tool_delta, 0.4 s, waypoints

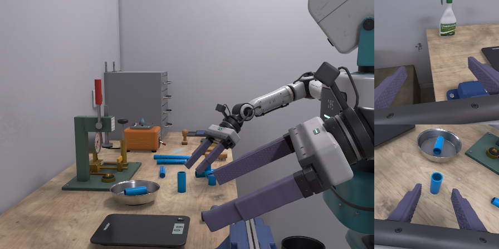R 23 343 1265, -66 65 -39, -50 1 87, 62. L 44 181 524, -86 47 19, 15 -11 98, 128. Camera 418, 0 16 99, 100 0 0

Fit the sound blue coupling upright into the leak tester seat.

R501499574500500500500 L500501500
